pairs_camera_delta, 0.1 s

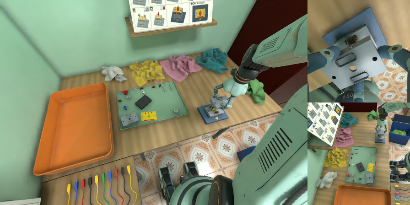R 352 -9 619, -1 57 82, 72 58 -39, 64, tips 0 -39 147, 34 20 146, -36 20 147. Base. Camera 633, 0 -56 -83

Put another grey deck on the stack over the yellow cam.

position x=+0 y=+5 z=+7 grip=-14 thumb thumb_x=+0 thumb_y=+8 thumb_z=-2 index index_x=-11 index_y=-6 index_z=-2 middle middle_x=+11 middle_y=-8 middle_z=-2 | base forward=+0 left=+0 turn_left=+0.0
